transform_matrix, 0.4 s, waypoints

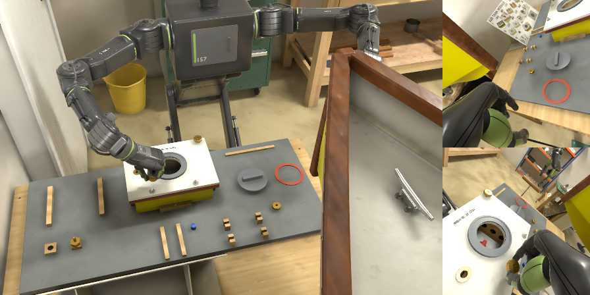R 519 -286 160, 0 0 -100, -1 100 0, 10, tips 15 30 124, 15 64 125, 7 45 62, -10 43 56, -22 42 51. L 497 295 191, 1 0 -100, -68 73 -1, 22, tips 15 -21 124, 15 -73 125, 7 -43 74, -10 -40 66, -21 -39 60. Base. Camera 1373 -308 1095, -69 18 -70, 25 97 1
right matrix: -1.000 -0.010 0.004 0.519 -0.010 1.000 -0.002 -0.286 -0.004 -0.002 -1.000 0.160; gripper: 0.010; thumb: 0.015 0.030 0.124; index: 0.015 0.064 0.125; middle: 0.007 0.045 0.062; ring: -0.010 0.043 0.056; little: -0.022 0.042 0.051
left matrix: -0.729 -0.685 0.008 0.497 -0.685 0.729 -0.002 0.295 -0.004 -0.007 -1.000 0.191; gripper: 0.022; thumb: 0.015 -0.021 0.124; index: 0.015 -0.073 0.125; middle: 0.007 -0.043 0.074; ring: -0.010 -0.040 0.066; little: -0.021 -0.039 0.060
base: 0.000 0.000 0.000

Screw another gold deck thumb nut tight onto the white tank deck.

right matrix: -1.000 -0.010 -0.003 0.539 -0.010 1.000 0.005 -0.295 0.003 0.005 -1.000 0.151; gripper: 0.000; thumb: 0.017 0.047 0.119; index: 0.018 0.047 0.120; middle: 0.006 0.045 0.062; ring: -0.010 0.043 0.055; little: -0.021 0.042 0.050
left matrix: -0.729 -0.685 0.006 0.498 -0.685 0.729 -0.003 0.295 -0.003 -0.007 -1.000 0.191; thumb: 0.015 -0.020 0.124; ring: -0.010 -0.041 0.065
